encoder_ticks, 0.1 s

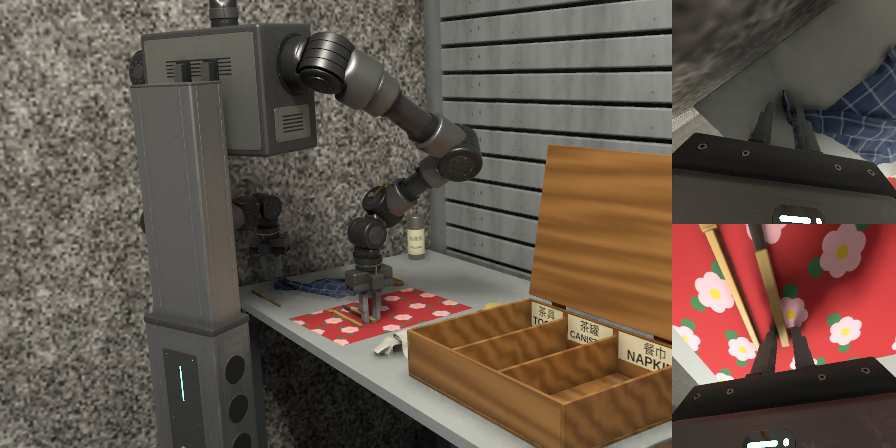R joints 54 28 -122 108 -48 -44 97, 263 -207 17, 0 0 -100, 91 -42 0, 22. L joints -4 5 -16 100 6 -89 30, 392 214 37, 10 4 -99, 34 -94 0, 26. Torso joints 945. Base. Camera -1255 -1229 639, 79 58 -21, 58 -81 -6
2659,2371,664,3273,1497,1546,3147,22,1999,2106,1866,3184,2116,1031,2392,26,945,0,0,2048

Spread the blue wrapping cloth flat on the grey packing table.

2663,2372,665,3279,1489,1545,3154,22,2000,2107,1863,3192,2117,1021,2394,26,945,0,0,2048
